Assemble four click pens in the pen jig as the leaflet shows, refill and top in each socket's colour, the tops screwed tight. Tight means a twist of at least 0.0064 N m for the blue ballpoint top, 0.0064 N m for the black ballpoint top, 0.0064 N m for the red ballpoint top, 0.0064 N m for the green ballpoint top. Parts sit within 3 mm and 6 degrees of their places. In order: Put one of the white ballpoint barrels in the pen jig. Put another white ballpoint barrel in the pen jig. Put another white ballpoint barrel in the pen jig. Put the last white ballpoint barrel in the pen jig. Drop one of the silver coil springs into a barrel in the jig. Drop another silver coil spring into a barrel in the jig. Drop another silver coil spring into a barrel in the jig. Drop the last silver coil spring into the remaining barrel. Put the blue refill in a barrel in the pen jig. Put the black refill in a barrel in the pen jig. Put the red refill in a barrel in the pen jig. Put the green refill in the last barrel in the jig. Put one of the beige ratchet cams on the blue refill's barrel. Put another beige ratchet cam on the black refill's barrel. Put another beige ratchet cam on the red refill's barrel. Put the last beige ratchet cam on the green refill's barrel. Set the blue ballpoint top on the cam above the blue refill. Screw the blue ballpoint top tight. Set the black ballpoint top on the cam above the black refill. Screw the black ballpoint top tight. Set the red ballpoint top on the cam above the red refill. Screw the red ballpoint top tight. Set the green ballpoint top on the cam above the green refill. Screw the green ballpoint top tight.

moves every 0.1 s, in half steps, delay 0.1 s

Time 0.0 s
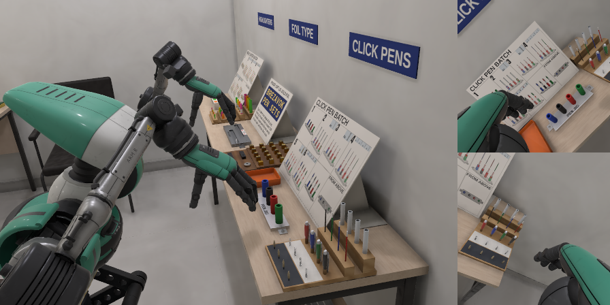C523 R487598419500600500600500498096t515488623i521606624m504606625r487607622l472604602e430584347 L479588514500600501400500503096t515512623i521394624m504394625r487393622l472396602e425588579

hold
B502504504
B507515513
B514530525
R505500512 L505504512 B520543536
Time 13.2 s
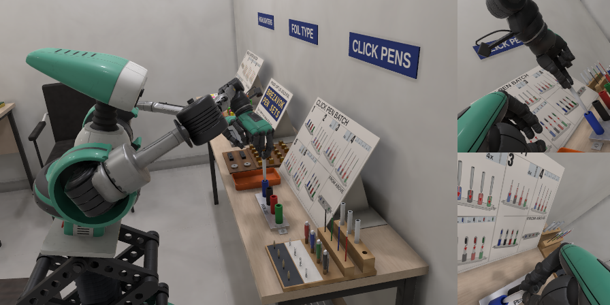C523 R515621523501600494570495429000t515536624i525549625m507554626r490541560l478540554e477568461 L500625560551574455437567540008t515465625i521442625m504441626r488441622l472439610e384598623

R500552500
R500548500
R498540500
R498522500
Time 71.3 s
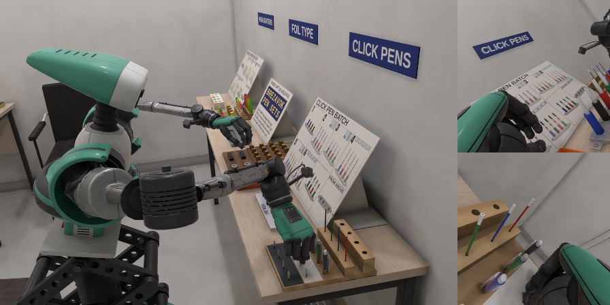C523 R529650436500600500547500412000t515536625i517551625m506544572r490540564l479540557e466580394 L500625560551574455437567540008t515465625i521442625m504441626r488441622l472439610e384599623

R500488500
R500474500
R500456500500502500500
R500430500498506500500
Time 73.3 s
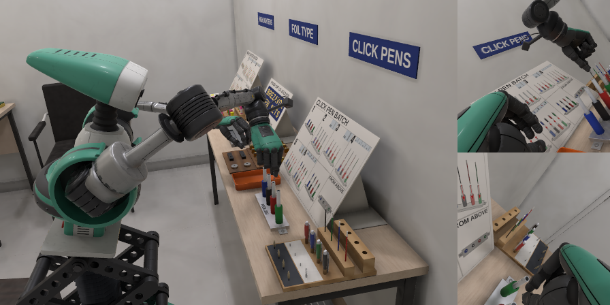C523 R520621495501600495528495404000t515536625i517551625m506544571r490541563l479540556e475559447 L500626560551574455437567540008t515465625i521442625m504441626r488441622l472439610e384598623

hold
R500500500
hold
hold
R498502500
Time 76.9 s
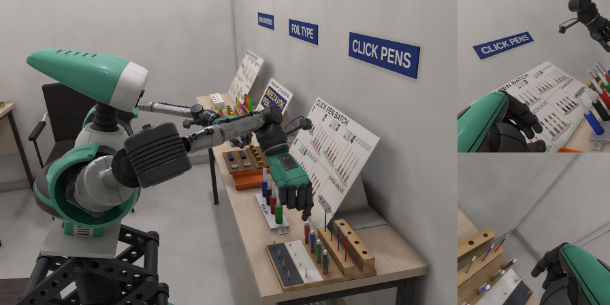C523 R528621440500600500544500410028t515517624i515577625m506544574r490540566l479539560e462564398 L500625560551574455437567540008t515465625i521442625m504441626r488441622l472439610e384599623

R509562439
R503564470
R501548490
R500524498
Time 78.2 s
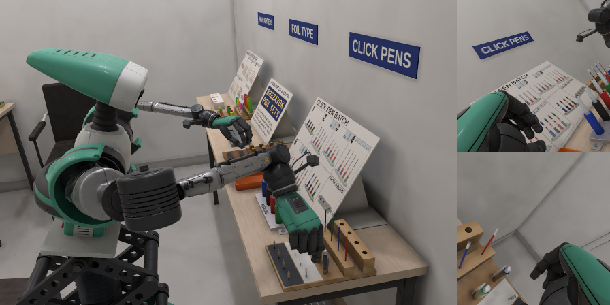C523 R531640427500600500547500412021t515522624i515572625m506544574r490540566l479539560e460579388 L500625560551574455437567540008t515465625i521442625m504441626r488441622l472439610e384599623

R500526502i500498500m499500500r499500500l500500499e504508500
R498514500i499500500m500500501r500500501l500500501
Rl500500501
hold
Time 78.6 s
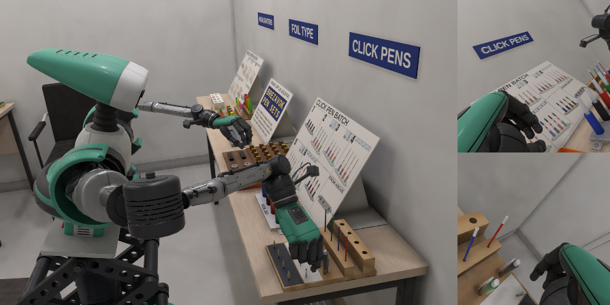C523 R531645427500600500547500412019t515523624i515570625m506543574r490540565l479539559e461580388 L500625560551574455437567540008t515465625i521442625m504441626r488441622l472439610e384599623

R500500500
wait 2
R500514500t500505500i501494500
R500526498
R500528498t499505500i500494500e504520496
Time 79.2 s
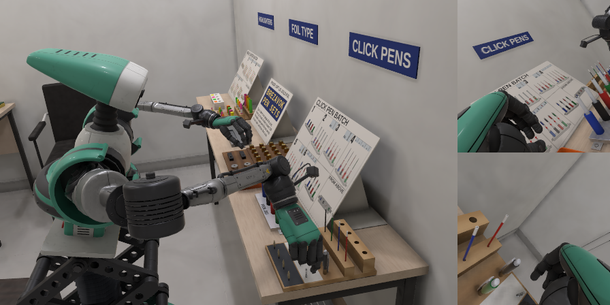C523 R531646427500600500547500412018t515524624i515570626m506543574r490540566l479539560e461580388 L500625560551574455437567540008t515465625i521442625m504441626r488441622l472439610e384599623

R500516500t500505500i500495500e502520496
R500508500t500502500i500498500
Rt500503499i500496499m500500499r500500499l500500499
Rt500502500i500498500m499500500r499500500l501500500
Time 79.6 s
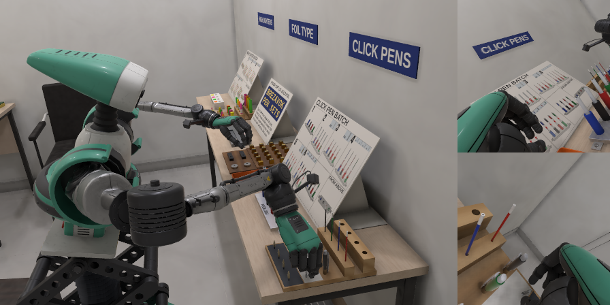C523 R531650427500600500547500412008t515530625i515563626m506544574r490540566l479539560e462583388 L500625560551574455437567540008t515465625i521442625m504441626r488441622l472439610e384599623

Rt500502499i500497499m500500499r500500499
Rm500500498r500501498l500500499
Rt499500500i500501500m500500501r500500501l500500501
Rt500500501i500501501r500500501
R498498500l500500501
hold
R500500498
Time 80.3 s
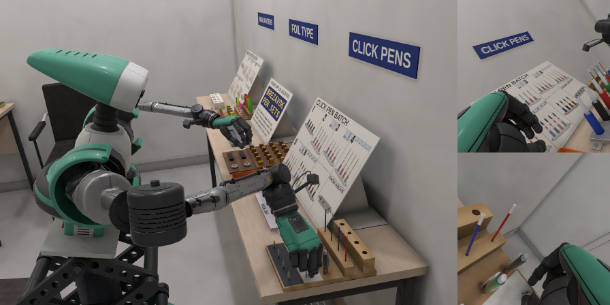C523 R531650427500600500547500412005t515532624i516562626m506543574r490540566l479539560e462583388 L500625560551574455437567540008t515465625i521442625m504441626r488441622l472439610e384599623

hold
hold
hold
Rt500503500i500497500
Rt500506500i500494500
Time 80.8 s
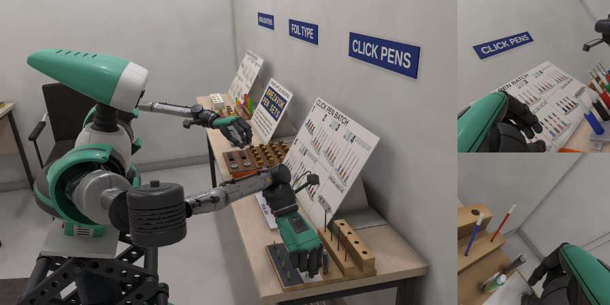C523 R531650427500600500547500412005t515533625i516561626m506543574r490540566l479539560e461583388 L500625560551574455437567540008t515465625i521442625m504441626r488441622l472439610e384599623

hold
Rt500505500i501494500
Rt500501500i501494500
Rt500503499i501497499m500500499r500500499l500500499
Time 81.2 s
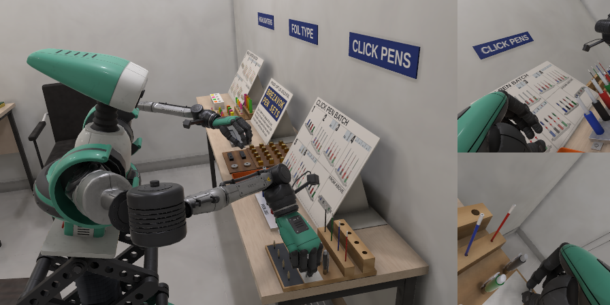C523 R531650427500600500547500412000t515537625i516555626m506543575r490540566l479539560e461583388 L500625560551574455437567540008t515465625i521442625m504441626r488441622l472439610e384599623

Ri500498498m500500497r500500498l500501498
Rt500507499i500496499r500500497
Rm500500497l501501498
Rt501508498
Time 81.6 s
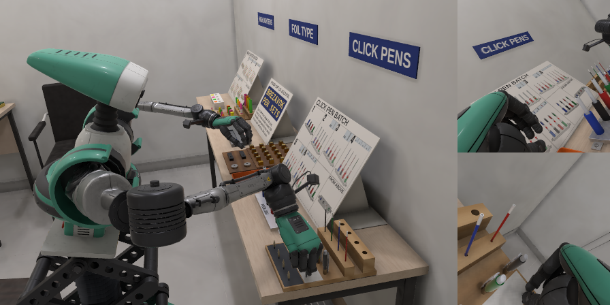C523 R531650427500600500547500412000t515537625i516552626m506544572r490540564l478540558e461583388 L500625560551574455437567540008t515465625i521442625m504441626r488441622l472439610e384599623

Rr500501499
hold
R498498500
R498494500
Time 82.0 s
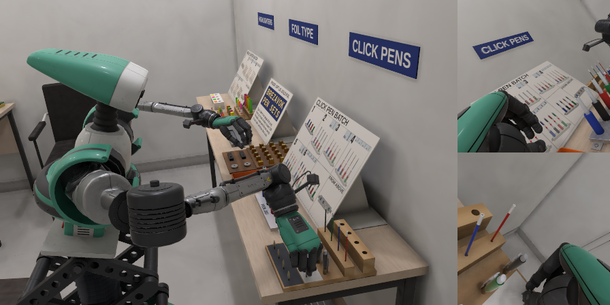C523 R531650427500600500547500412000t515538625i516553626m506544570r490541563l479540557e461583388 L500625560551574455437567540008t515465625i521442625m504441626r488441622l472439610e384599623

R500482500500502500500
R500466502500504500500
R500444502498506500500
R500422500498510500500
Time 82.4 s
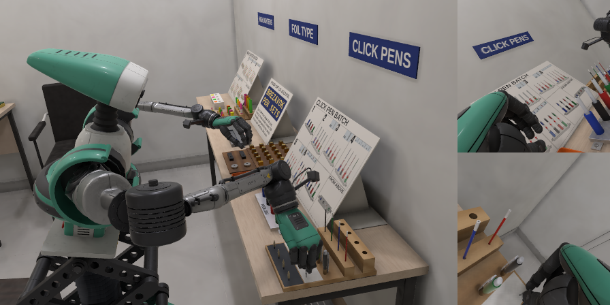C523 R531647427500600500546500411000t515538625i516553626m506544570r490541563l479540557e461583388 L500625560551574455437567540008t515465625i521442625m504441626r488441622l472439610e384599623

R499406508498512500500e501466512
R495400522498512500500e507458523
R492410547498512500500
R489436575498516500500
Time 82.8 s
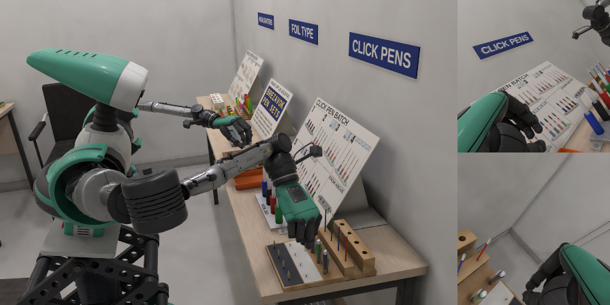C523 R531629428501600499539499408000t515538625i516553626m506544570r490541563l479540557e461577390 L500625559551574455437567540008t515465625i521442625m504441626r488441622l472439610e384599623

R487464597498518500500e540450575
R486486607498516500500e538444589
R483494609498514500500e533448594
R481498609498512500500e529458598
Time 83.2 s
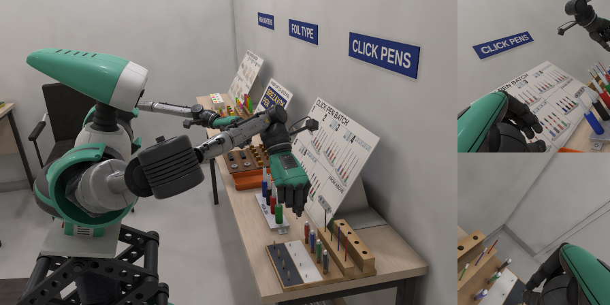C523 R528620446501600497529497404000t515538625i516553626m506544570r490541563l479540557e468567404 L500625560551574455437567540008t515465625i521442625m504441626r488441622l472439610e384598623

R484498607498512500500e523464599
R483500609500512500500e518470605
R484500605500512500500e512476604
R485500595500512500500e509486596
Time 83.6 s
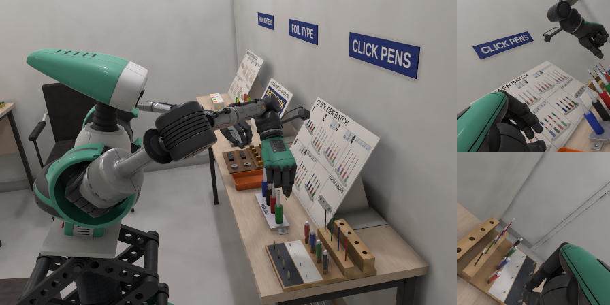C523 R524620468500600495520495402000t515538625i516553626m506544570r490541563l479540557e473560425 L500625560551574455437567540008t515465625i521442625m504441626r488441622l472439610e384599623

R488506573500510500500e503490579
R492514547e498494550
R495516522e501500528
R499510508
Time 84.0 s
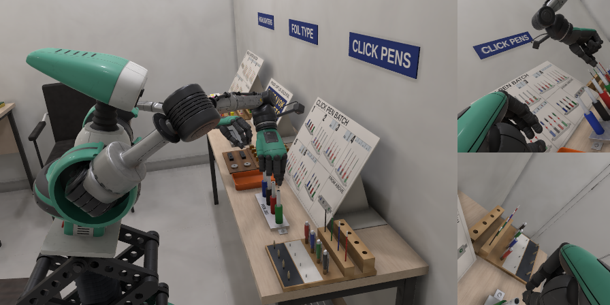C523 R521622483500600494513495401000t515538625i516553626m506544570r490541563l479540557e474557441 L500625560551574455437567539008t515465625i521442625m504441626r488441622l472439610e384598623

hold
hold
hold
hold
R500502500
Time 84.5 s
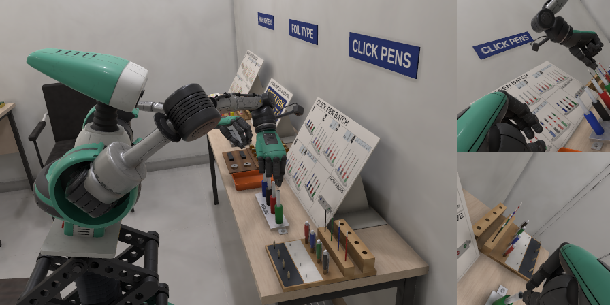C523 R521623484500600495513495401000t515538625i516553626m506544570r490541563l479540557e474557442 L500625560551574455437567540008t515465625i521442625m504441626r488441622l472439610e384599623

R500504502
R498508502
R498510500
R500512498
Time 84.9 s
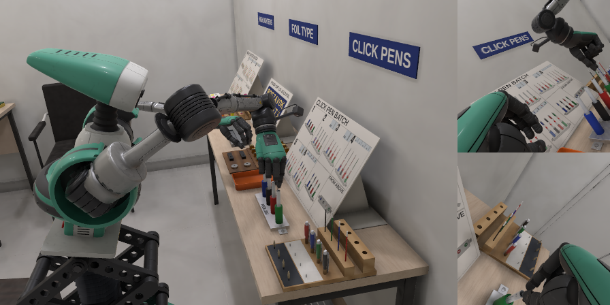C523 R521625485500600495513495401000t515538625i516553626m506544570r490541563l479540557e475558442 L500625560551574455437567540008t515465625i521442625m504441626r488441622l472439610e384599623

R500510498
R500506500
hold
hold
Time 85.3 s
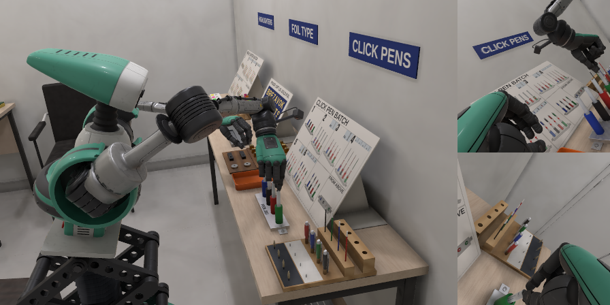C523 R521626484500600495513495401000t515538625i516553626m506544570r490541563l479540557e475559442 L500625560551574455437567540008t515465625i521442625m504441626r488441622l472439610e384599623

hold
R500500500t501503499i501498499
R500502500t500499500i500501500
hold
Rt500499500i499503501
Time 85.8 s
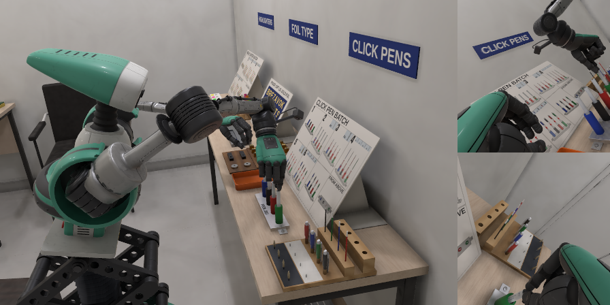C523 R521627485500600495513495401000t515536625i517552626m506544570r490541563l479540557e475559442 L500625560551574455437567540008t515465625i521442625m504441626r488441622l472439610e384599623

Rt500499500i499504501
R500496500t500498499i499505500
R500482496t500493499i499510499m500500501r500500501l500500501
R507468489t500489499i498517500m500500503r500500502
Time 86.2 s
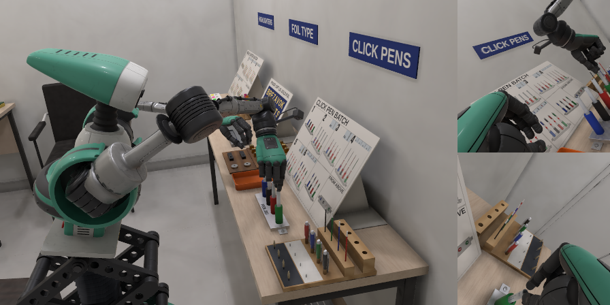C523 R521626484500600495513495401000t515535625i516555626m506544570r490541563l479540557e475559442 L500625560551574455437567540008t515465625i521442625m504441626r488441622l472439610e384599623

R524468465498500500500t500489500i499511499m500500502l500500502
R541478440t500494500i499509499m500500502r500500502l500499501
R553490422496498500500i500503499l500499501e498500464
R560496416m500500501r500499501e498502464
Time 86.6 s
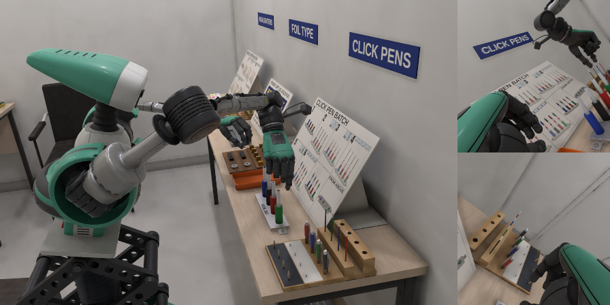C523 R527621476500600494514494401017t515524624i515569626m506544573r490541565l479540559e475558438 L500625560551574455437567540008t515465625i521442625m504441626r488441622l472439610e384599623

R562498415496498498500e500506466
R562498413496498498500e502510466
R560500412496496498500e503512470
R560502414496496500500e503514474
